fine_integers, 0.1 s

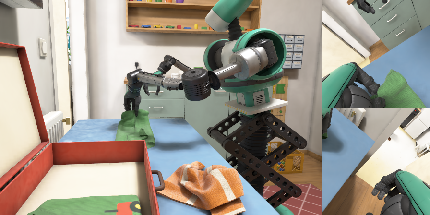R 442 -342 141, -1 0 -100, 100 1 -1, 34, tips 15 22 124, 21 71 125, 4 71 125, -13 71 122, -28 74 109. L 549 -97 68, 1 -6 -100, -12 99 -6, 2, tips 16 -35 125, 22 -52 126, 8 -52 126, -13 -48 122, -28 -49 109. Base. Camera 578 1138 304, -12 -98 -17, -99 13 1
44220,-34230,14064,-22091,-22256,71,3416,1513,2223,12430,2101,7131,12548,416,7148,12509,-1293,7149,12210,-2780,7394,10896,54943,-9681,6791,-1822,31312,-878,193,1642,-3511,12506,2175,-5232,12628,802,-5176,12634,-1276,-4839,12180,-2776,-4894,10926,0,0,0

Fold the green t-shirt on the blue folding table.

44193,-33534,14140,-22095,-22256,68,3446,1506,2229,12431,2096,7114,12545,412,7205,12524,-1297,7154,12207,-2795,7364,10919,54867,-8854,7905,-1946,31257,-1128,0,2076,-7778,10139,1890,-2707,11340,473,-3836,11900,-1251,-4724,12128,-2771,-4889,10925,5,0,0
